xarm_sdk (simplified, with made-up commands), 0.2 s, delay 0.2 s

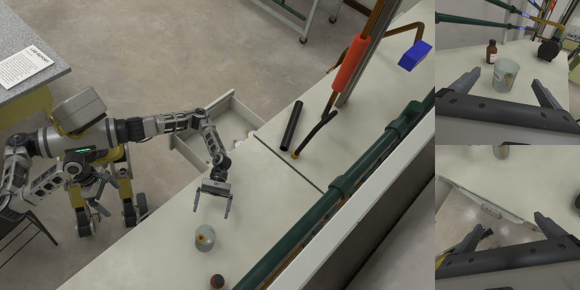R 376 102 392, 28 41 -87, 93 -35 14, 110. L 464 448 309, 88 -43 -20, -44 -90 0, 110. Camera 1014 230 1617, -53 20 -82, 25 97 8
right.set_servo_cartesian([376.2, 102.0, 392.1, 171.1, -28.7, 73.4])
right.set_gripper_position(847)
left.set_servo_cartesian([464.5, 447.9, 309.3, -178.6, -78.6, -27.4])
left.set_gripper_position(850)

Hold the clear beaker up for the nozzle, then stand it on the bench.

finish()
